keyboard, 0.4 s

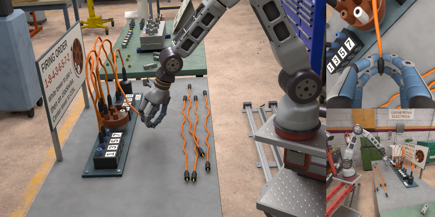R -105 688 1330, -39 92 2, 67 27 69, 4, tips 18 -9 146, 18 11 147, -18 13 146, -18 -12 146. Base. Camera 773, -3 43 90, 100 8 0

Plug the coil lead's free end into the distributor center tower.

> a33 r41 w29 i8 q13 j20 x4
